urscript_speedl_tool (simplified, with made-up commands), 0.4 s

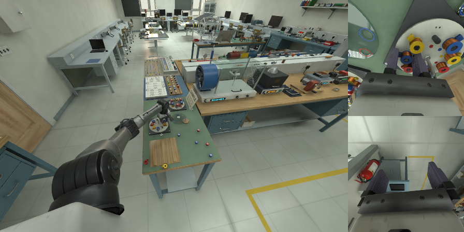R 373 272 -489, 0 100 0, -36 0 93, 94. L -82 719 673, 0 100 -1, -86 0 -50, 34. Base. Head 69 45. Camera 751, 0 70 71, 100 0 0

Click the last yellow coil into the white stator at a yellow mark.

right: speedl(in_tool([0.000, 0.000, 0.000, 0.00, 0.00, 0.00]), a=5)
right: rq_move(0)
left: speedl(in_tool([0.001, 0.000, -0.035, 0.00, 0.00, 0.00]), a=5)
left: rq_move(135)
set_base([0.000, 0.000, 0.000])
set_head([0.00, 0.00])
